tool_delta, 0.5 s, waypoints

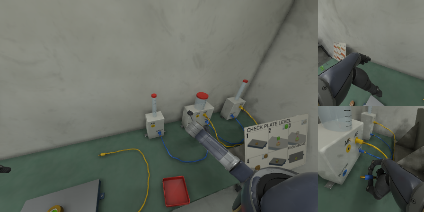R 262 606 491, -9 92 39, 97 0 23, 1, tips 17 34 106, 26 56 107, 7 44 63, -10 41 57, -22 41 52. L -522 351 177, -2 87 49, 90 23 -37, 96, tips 15 12 123, 21 -106 124, 4 -106 125, -13 -107 122, -28 -104 102. Base. Camera 665, 0 61 80, 100 0 0

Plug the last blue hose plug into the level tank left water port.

R504495531503497493499t504509495i495491495m500501499r499501499l500500499 L500500500t500500500i500500500m500500500
